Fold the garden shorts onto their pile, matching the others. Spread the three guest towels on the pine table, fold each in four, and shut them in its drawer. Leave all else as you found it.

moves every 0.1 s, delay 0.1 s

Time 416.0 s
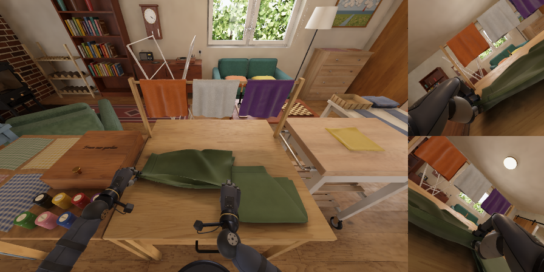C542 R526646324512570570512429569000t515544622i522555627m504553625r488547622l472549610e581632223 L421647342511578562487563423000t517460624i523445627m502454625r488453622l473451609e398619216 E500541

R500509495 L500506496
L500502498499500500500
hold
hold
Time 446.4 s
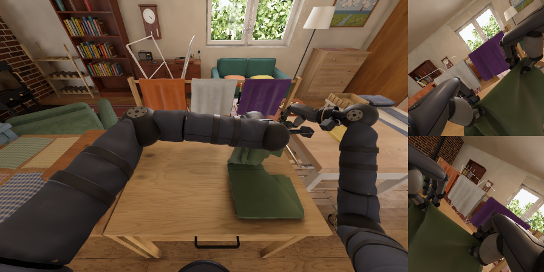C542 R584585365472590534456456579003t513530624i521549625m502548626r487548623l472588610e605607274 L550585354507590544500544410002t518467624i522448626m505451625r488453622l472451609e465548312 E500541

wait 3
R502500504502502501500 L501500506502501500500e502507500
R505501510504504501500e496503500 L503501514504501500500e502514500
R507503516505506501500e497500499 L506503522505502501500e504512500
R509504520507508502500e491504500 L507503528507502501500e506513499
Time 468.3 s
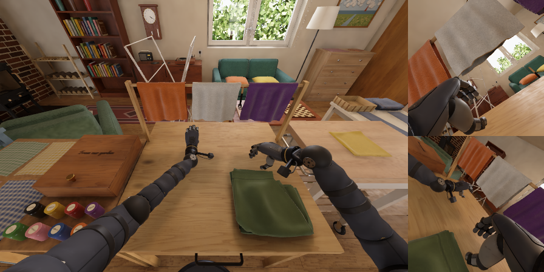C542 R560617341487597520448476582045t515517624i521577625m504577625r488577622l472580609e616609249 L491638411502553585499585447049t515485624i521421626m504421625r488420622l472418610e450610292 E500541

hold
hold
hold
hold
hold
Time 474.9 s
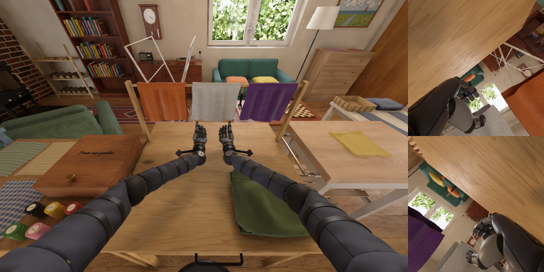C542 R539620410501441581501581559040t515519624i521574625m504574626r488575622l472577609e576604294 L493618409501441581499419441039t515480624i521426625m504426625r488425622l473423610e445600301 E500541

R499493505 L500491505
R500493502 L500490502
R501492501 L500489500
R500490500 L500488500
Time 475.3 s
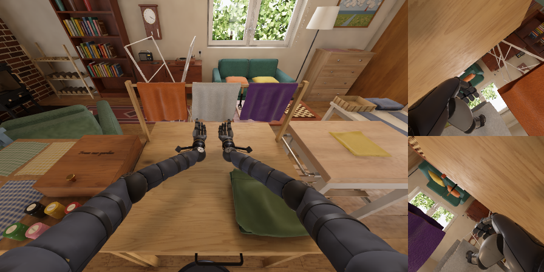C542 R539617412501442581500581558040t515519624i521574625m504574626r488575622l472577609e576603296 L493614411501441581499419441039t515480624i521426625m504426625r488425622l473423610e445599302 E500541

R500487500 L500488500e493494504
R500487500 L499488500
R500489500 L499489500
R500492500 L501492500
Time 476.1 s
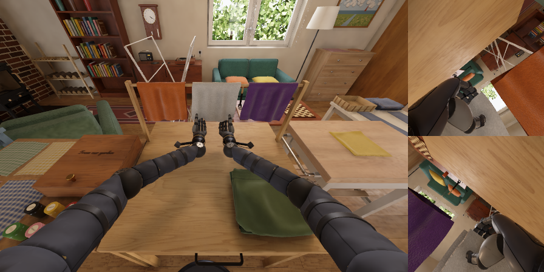C542 R539610412501442581500581558040t515519624i521574625m504574626r488575622l472577609e579601296 L493608411501441581499419441039t515480624i521426625m504426625r488425622l473423610e442596303 E500541

hold
hold
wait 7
Rt500505500i500495500m500494500r500494500l500494500 Lt500495500i500504500m500505500r500505500l500503500
hold
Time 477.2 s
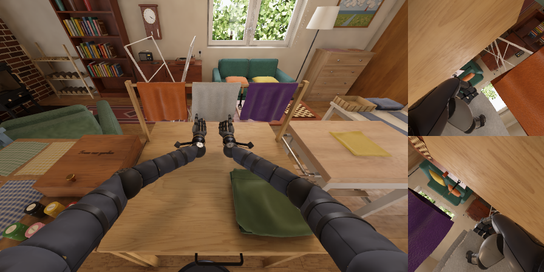C542 R539610412501442581500581558040t515519624i521574625m504574626r488575622l472577609e579601296 L493608411501441581499419441039t515480624i521426625m504426625r488426622l473423610e442596303 E500541

Ri500495500m500494500r500494500l501494500 Lt500495500i500504500m500505500r500505500l500503500
Rt500504500i500495500m500494500r500494500l501495500 Lt500496500i500504500m500505500r500505500l500504500
Ri500495500m500494500r500494500l500495500 Lt500497500i500504500m500505500r500505500
Rt500504500i500494500m500494500r500494500l500495500 Lt500497500i500504500m500505500r500505500l500504500
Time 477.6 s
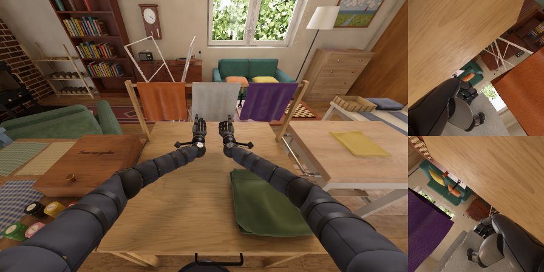C542 R539610412501442581500581558027t515525624i521567626m504566626r488566622l473569609e579601296 L493608411501441581499419441027t515474624i521431625m504433625r488432622l473428610e442596303 E500541

Rt500504500i500494500m500494499r500494500l500495500 Lt500497500i500504500m500505500r500505500l500505500
Rt500504500i500494500m500494500r500494500l500495500 Lt500496500i500504500m500505500r500505500
Rt500504500i500494500m500494500r500494500l500495500 Lt500496500i500504500m500505500r500505500l500505500
Rt500504500i500494500m500495500r500494500l500495500 Lt500496500i500504500m500505500r500505500l500505500
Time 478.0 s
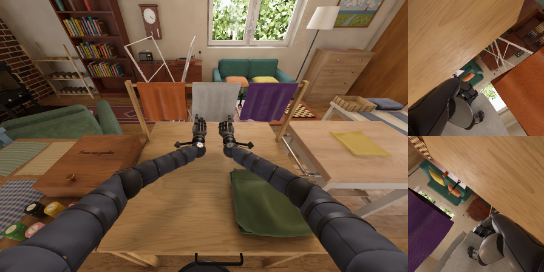C542 R539610412501442581500581558016t515529624i521561626m504559625r488560622l472563609e579601296 L493608411501441581499419441019t515471624i521436625m504438625r488438622l473432610e442596303 E500541

Rt500504500i500494500m500494500r500494500l500495500 Lt500496500i500504500m500505500r500505500l500506500
Rt500505500i500494500m500494500r500494500l500495500 Lt500496500i500504500m500506500r500505500l500506500
Rt500505500i500494500m500494500r500494499l500495500 Lt500496500i500504500m500506500r500505500l500506500
Rt500505500i500493499m500494499r500494499l500495500 Lt500496500i500504500m500506500r500505500l500506500
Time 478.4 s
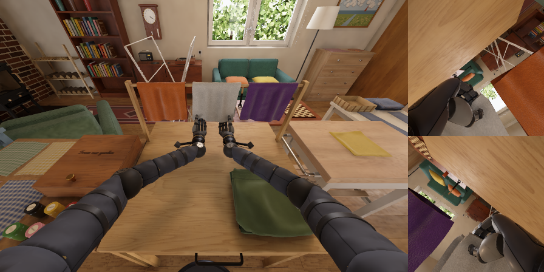C542 R539610412501442581500581558004t515534624i521554626m504551626r488552622l472556609e579601296 L493608411501441581499419441008t515466624i521441625m504445626r488445622l472440610e442596303 E500541

Rt500506500i500494498l500495500 Lt500496500i500504500m500506499r500506500l500506500
Rt500507499r500498500l501495500 Lt500495500i500505500m500506499r500506500l500506500
Rt500510497i499495498m501497498 Lt500495500i500505500l500506499
Rt502525491i498488495m501493497 Lt500494500i500505500
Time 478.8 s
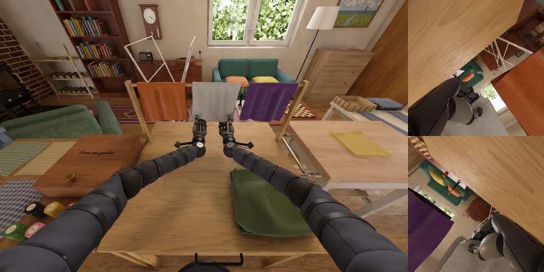C542 R539610412501442581500581558000t515534626i521549625m504548626r488547621l472551609e579601296 L493608411501441581499419441001t515463625i521445625m504450626r488451622l472446610e442596303 E500541

Rt504537483i497481491m501489495 Lt500495499i500506499
Rt505541479i498479489m501488493 Lt500497499i500507499m501503499
Rm500489493 Lt501481494i500509497m501507497
Lt503468486i499515493m501510495
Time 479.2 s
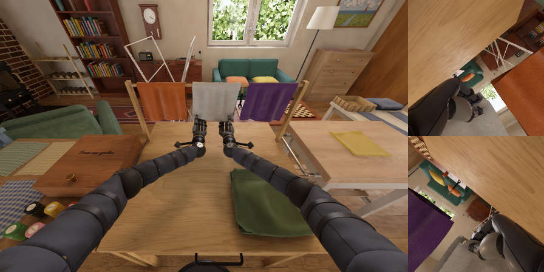C542 R539610412501442581500581558000t515536625i521548625m506548626r488547621l473549609e579601296 L493608411501441581499419441000t515464626i521448626m503451626r488453622l472450609e442596303 E500541

Lt505457478i498520490m501512493
Rt504538480i497479489
hold
hold
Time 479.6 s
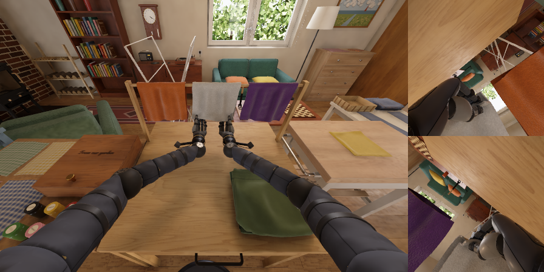C542 R539610412501441581500581558000t516537625i521549625m507549626r488547621l473549609e579601296 L493608411501441581499419441000t516460625i521448626m506452626r488453622l472450609e442596303 E500541

hold
hold
hold
hold
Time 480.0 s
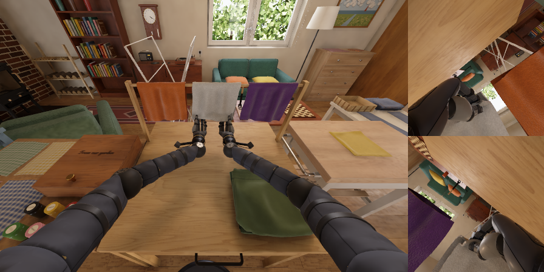C542 R539610412501442581500581558000t516537625i521549625m507549626r488547621l473549609e579601296 L493608411501441581499419441000t516460625i521448626m506451626r488453622l472450609e442596303 E500541

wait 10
R500499496 L500499496
R500497491 L500498492
R501496486 L499497487
R501495483 L500496484
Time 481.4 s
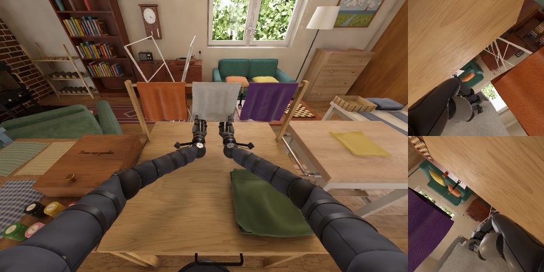C542 R539610409501442581500581558000t516537625i521549625m507549626r488547621l473549609e582602294 L492607408501441581499419441000t516460625i521448626m506451626r488453622l472450609e439597302 E500541

R501494481 L499495483
R501494481 L499495483
R500495482 L499496483
R500494482e512499494 L500497483
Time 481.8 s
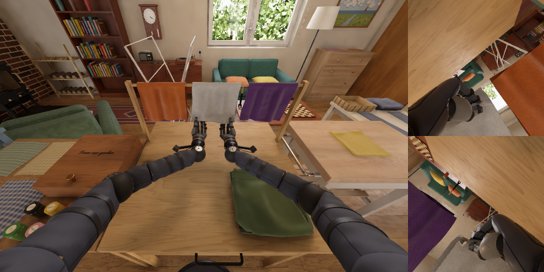C542 R539607401501442581500581558000t516537625i521549625m507549626r488547621l473549609e588603291 L492605401501442581499419442000t516460625i521448626m506451626r488452622l472450609e433599301 E500541

R501494481 L500496483
R501495482 L500496483
R501496486 L499497486
R500496490 L500498491
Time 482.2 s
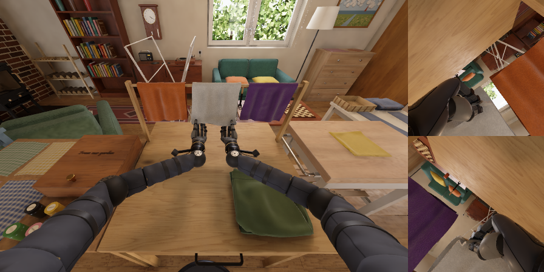C542 R539606394501442581500581558000t516537625i521549625m507549626r488547621l473549609e592603288 L492604394501441581499419441000t516460625i521448626m506451626r488452622l472450609e430600299 E500541

R500498495 L500499496
hold
hold
hold
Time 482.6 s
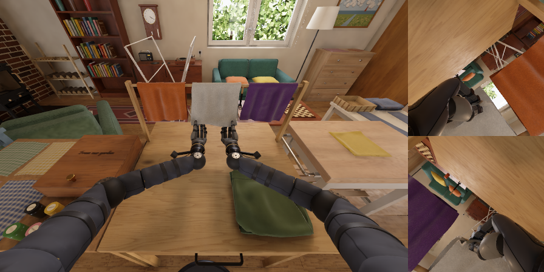C542 R539605392501442581500581558000t516537625i521549625m507549626r488547621l473549609e594603287 L492604392501441581499419441000t516460625i521448626m506451626r488452622l472450609e429601298 E500541

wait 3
R500499497 L500498497
R500497494499500500500 L500497494499500500500
R501495491 L499495491
R501494489499500500500 L499494489498500500500
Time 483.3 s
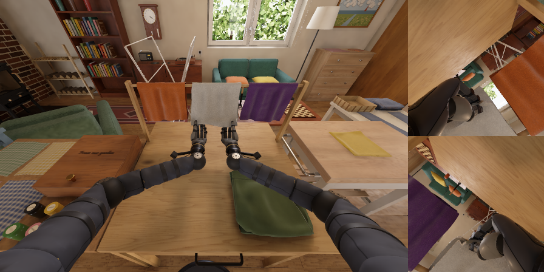C542 R539604390501442582500582558000t516537625i521549625m507549626r488547621l473549609e595603286 L492603390501442581499419442000t516460625i521448626m506451626r488452622l472450609e427601298 E500541

R501494488498500500500 L499493488498500500500
R500493488498500500500 L500493489498500500500
R501493488498500500500 L500494489
R501493488 L499494488499500500500
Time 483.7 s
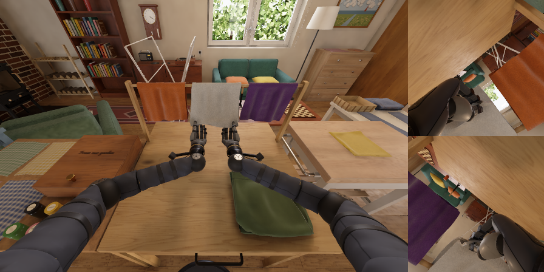C542 R539601385501445583500583555000t516537625i521549625m507549626r488547621l473549609e599602285 L492600385501444583499417444000t516460625i521448626m506451626r488452622l472450609e424601297 E500541

R500493488499500500500 L499494488498500500500
R500494488498500500500 L500493489498500500500
R501495491 L499495491
R501496494 L500496494
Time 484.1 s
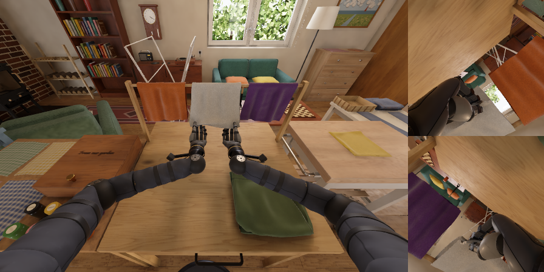C542 R539599380501447585500585553000t516537625i521549625m507549626r488547621l473549609e601601283 L492597380501447585499415447000t516460625i521448626m506451626r488452623l472450609e422601297 E500541

R500498497 L500498497
hold
L499500500499500500500
hold
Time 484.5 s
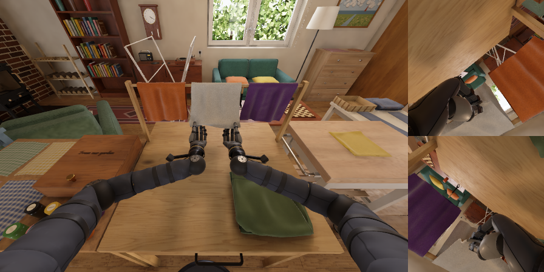C542 R539598379501447585500585553000t516537625i521549625m507549626r488547621l473549609e601601283 L492597379501447585499415447000t516460625i521448626m506451626r488452623l472450609e422601296 E500541

L500499500
hold
hold
hold
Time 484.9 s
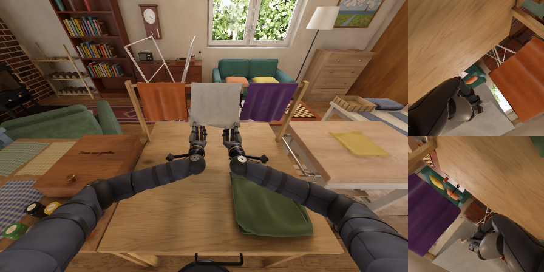C542 R539598379501447585500585553000t516537625i521549625m507549626r488547621l473549609e601601283 L492597379501447585499415447000t516460625i521448626m506451626r488452623l472450609e422601297 E500541

hold
hold
hold
hold
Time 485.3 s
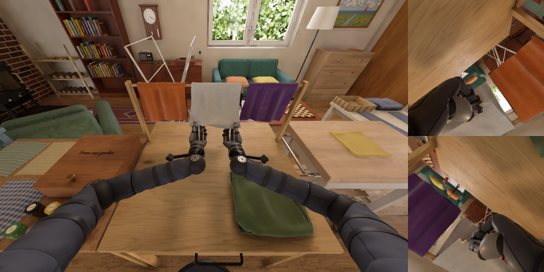C542 R539598379501447585500585553000t516537625i521549625m507549626r488547621l473549609e601601283 L492597379501447585499415447000t516460625i521448626m506451626r488452623l472450609e422601297 E500541

hold
hold
hold
hold
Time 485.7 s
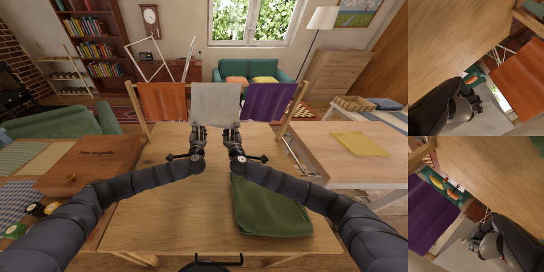C542 R539598379501447585500585553000t516537625i521549625m507549626r488547621l473549609e601601283 L492597379501447585499415447000t516460625i521448626m506451626r488452623l472450609e422601297 E500541

hold
hold
hold
hold
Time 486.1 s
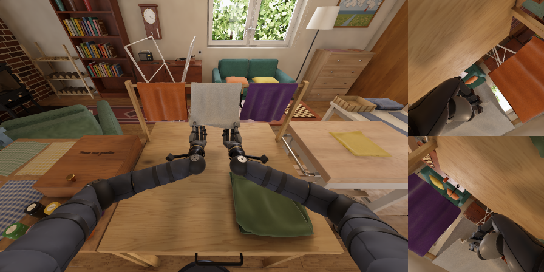C542 R539598379501447585500585553000t516537625i521549625m507549626r488547621l473549609e601601283 L492597379501447585499415447000t516460625i521448626m506451626r488452623l472450609e422601297 E500541

hold
hold
hold
hold
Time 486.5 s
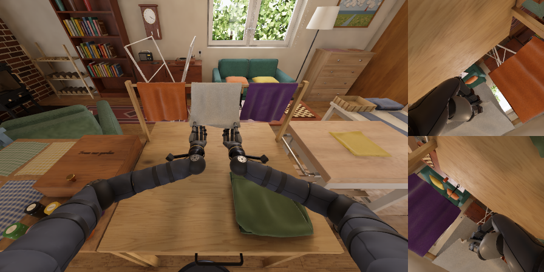C542 R539598379501447585500585553000t516537625i521549625m507549626r488547621l473549609e601601283 L492597379501447585499415447000t516460625i521448626m506451626r488452623l472450609e422601297 E500541

hold
hold
hold
hold
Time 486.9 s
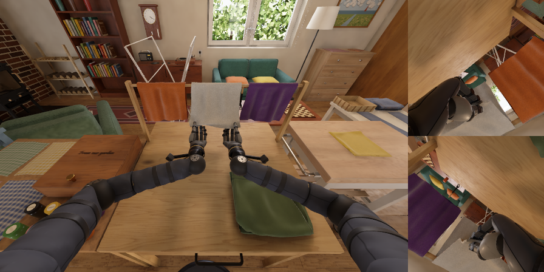C542 R539598379501447585500585553000t516537625i521549625m507549626r488547621l473549609e601601283 L492597379501447585499415447000t516460625i521448626m506451626r488452623l472450609e422601297 E500541

hold
hold
hold
hold
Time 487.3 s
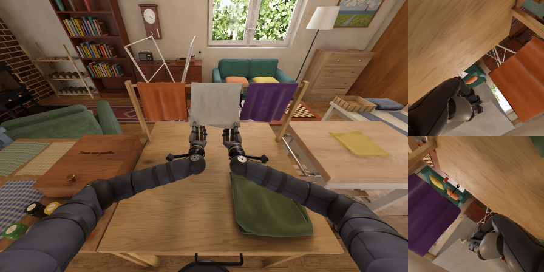C542 R539598379501447585500585553000t516537625i521549625m507549626r488547621l473549609e601601283 L492597379501447585499415447000t516460625i521448626m506451626r488452623l472450609e422601297 E500541

hold
hold
hold
hold
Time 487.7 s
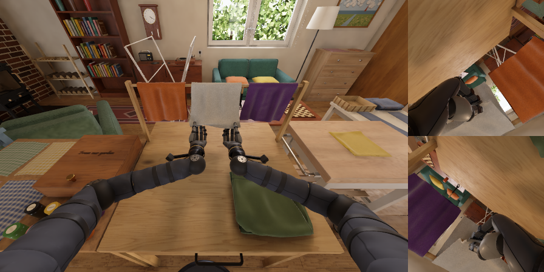C542 R539598379501447585500585553000t516537625i521549625m507549626r488547621l473549609e601601283 L492597379501447585499415447000t516460625i521448626m506451626r488452623l472450609e422601297 E500541

hold
hold
hold
hold
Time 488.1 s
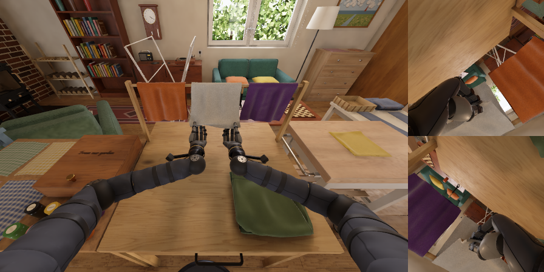C542 R539598379501447585500585553000t516537625i521549625m507549626r488547621l473549609e601601283 L492597379501447585499415447000t516460625i521448626m506451626r488452623l472450609e422601297 E500541

R500492495499500500500 L499493495
R500483491498500500500 L499484491499500500500
R499472486497500500500 L498473486497500500500
R498465483496500500500 L497466483496500500500e492486507
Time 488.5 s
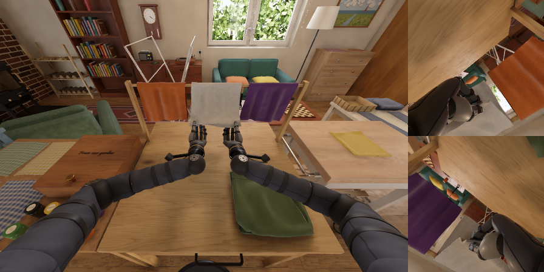C542 R539594377501448585500586552000t516537625i521549625m507549626r488547621l473549609e602600283 L492594377501448585499415448000t516460625i521448626m506451626r488452623l472450609e421600297 E500541

R498463483496500500500 L497464483496500500500
R498463485496501500500 L497464485496500500500
R498462487496501500500 L498463487496500500500
R497461488496500500500 L498462488496500499500
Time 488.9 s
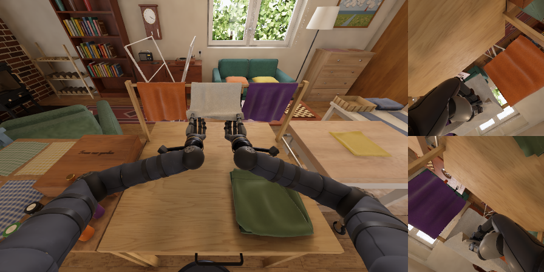C542 R538577369501454589501589546000t516537625i521549625m507549626r488547621l473549609e604593288 L490576370502454589500411454000t516460625i521448626m506451626r488451623l472450609e419592301 E500541

R498460490495500500500 L497462490495500499500
R498461492495500500500 L497462492495500500500
R497461493494500500500 L498461493494500500500i498522489
R497460494494500501500 L498460493494500500500
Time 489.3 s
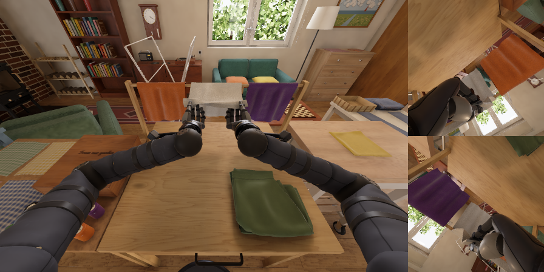C542 R537560365501461592501592539000t516537625i521549625m507549626r488547621l473549609e602584295 L489560366502461592499408461000t516460625i521448626m506452626r487451623l472450609e421583306 E500541

R498459494494500501500 L497460494494500500500
R497459494493500500500 L496460494494499500500
R497459495493500500500 L496459494493499500500
R496459496494500500500 L496459495493500500500
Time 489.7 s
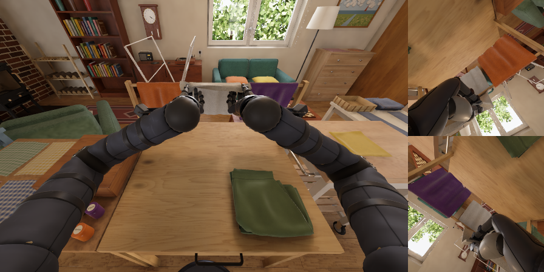C542 R536542362501471596500596529000t516537625i521549625m507548626r488547622l473549609e596571303 L488543363501471596500404471000t516460625i521448626m506452626r488451623l472450609e426571311 E500541

R496459496494500500500 L496459497494500500500
R496460497494500500500e486463511 L496460498494500500500
R497467499495500500500e495461505 L497467498495500500500e507470504
R499476499496501500500e501467501 L498476499497500500500e500472502
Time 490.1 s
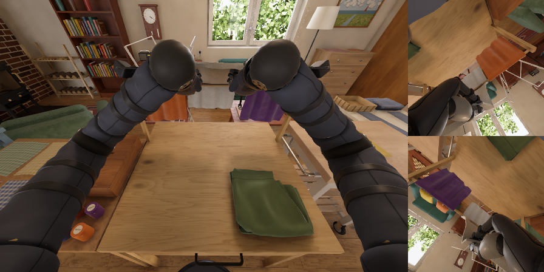C542 R534525361501480598500598520000t516537625i521549625m507548626r488547622l473549609e591555307 L486525362502480598500402480000t516460625i521448626m506452626r488451623l472450609e430557314 E500541

R500488499e502481499 L498487500e497482501
R500497500e500496500 L499496500499500499500e499496501
Re500501500
L500500500500500500500
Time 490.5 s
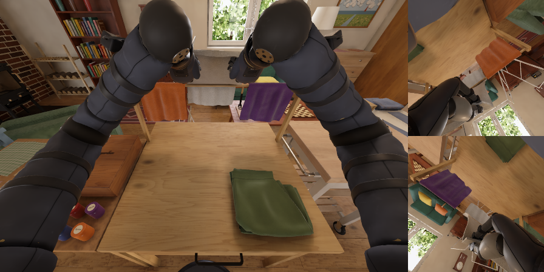C542 R534521361502483599500599517000t516537625i521549625m507548626r488547622l473549609e591551307 L486521362502483599499401483000t516460625i521448626m506452626r488451623l472450609e430554314 E500541

hold
hold
R500499499
R500499499
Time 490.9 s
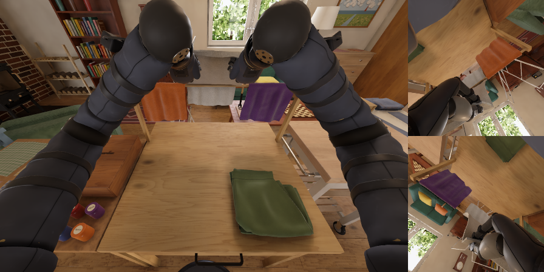C542 R534521361502483598500599517000t516537625i521549625m507548626r488547622l473549609e591551307 L486521362501483598500402483000t516460625i521448626m506452626r488451623l472450609e430554314 E500541

hold
hold
L500500500
hold
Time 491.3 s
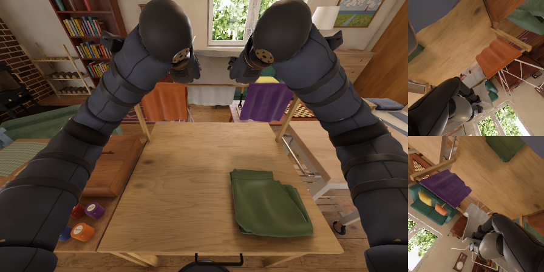C542 R534521361502483598500599517000t516537625i521549625m507548626r488547622l473549609e591551307 L486521362501483598500402483000t516460625i521448626m506452626r488451623l472450609e430554314 E500541

hold
B493500500
B479500500
B464500500
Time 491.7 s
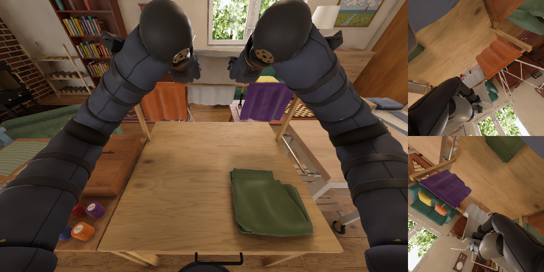C542 R534522361502483599500599517000t516537625i521549625m507548626r488547622l473549609e591551307 L486522362501483599500401483000t516460625i521448626m506452626r488451623l472450609e430554313 E500541

B453500500
B447500501
B445500501
B449500501
